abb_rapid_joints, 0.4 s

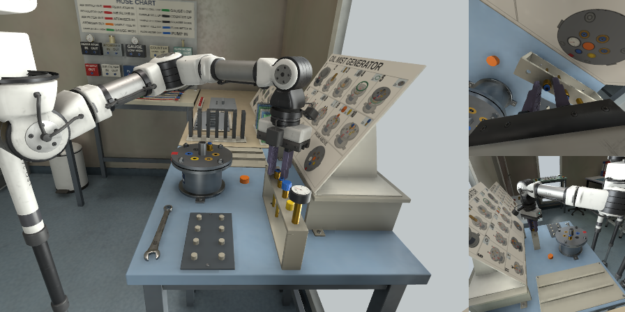R joints -42 105 84 97 74 94 91, 746 -74 959, -1 0 -100, 54 -84 0, 24. Torso joints 575. Camera 485 -579 1237, 26 88 -40, 96 -26 5
MoveAbsJ [-42.1,104.7,84.3,97.3,74.3,93.8,91.1], vmax, fine, tool0;
g_MoveTo 24.3;
Set_torso [575.2];

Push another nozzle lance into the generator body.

MoveAbsJ [-42.2,104.6,84.3,97.6,74.4,93.8,91.0], vmax, fine, tool0;
g_MoveTo 0.3;
